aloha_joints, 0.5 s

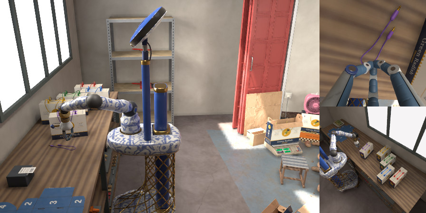R joints -56 63 -74 108 65 62 62, 517 17 81, 5 -10 -99, -26 -96 8, 0, tips 0 -5 146, 6 3 147, -4 4 147. Torso joints 572. Base. Camera -44 1896 1039, -5 -93 -36, -100 6 -1
[-0.969, 1.098, -1.297, 1.883, 1.132, 1.088, 1.077, 0.00, 0.000, -0.005, 0.146, 0.006, 0.003, 0.147, -0.004, 0.004, 0.147, 0.572, 0.000, 0.000, 0.000]

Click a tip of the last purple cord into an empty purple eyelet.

[-0.596, 1.187, -1.262, 1.302, 1.046, 1.538, 1.599, 0.00, 0.000, -0.003, 0.144, 0.001, 0.001, 0.144, 0.000, 0.001, 0.144, 0.573, 0.000, 0.000, 0.000]
